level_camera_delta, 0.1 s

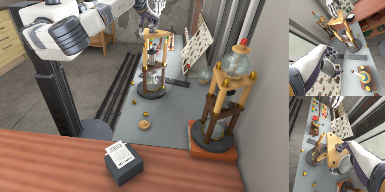R 13 295 885, 0 100 0, 60 0 80, 65, tips 15 6 124, 23 86 126, 8 87 125, -10 42 56, -22 42 51. L 78 287 1283, 0 100 0, -21 0 98, 45, tips 15 -16 125, 23 -77 125, 6 -77 125, -10 -40 66, -22 -39 60. Base. Camera 710, 0 61 79, 100 0 0

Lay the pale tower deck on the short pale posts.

R501509538500498500485t503523498i500488499m499489499r500500500l501500500 L500500500500500500499t500500500i500500500m500500500r500500500l500500500 B500500500
